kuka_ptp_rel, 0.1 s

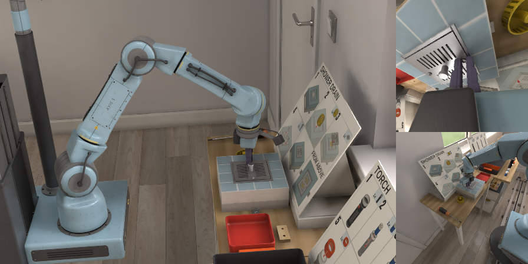R joints -17 29 -26 95 -4 69 162, 574 -10 87, 0 0 -100, 26 97 0, 7. Torso joints 345. Base. Camera 404 -1583 1078, 1 87 -49, 100 -5 -5

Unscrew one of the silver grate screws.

PTP_REL {A1 1.69, A2 -0.21, A3 2.48, A4 -0.21, A5 -1.31, A6 -0.18, A7 -8.62}
GRIP(0.0)
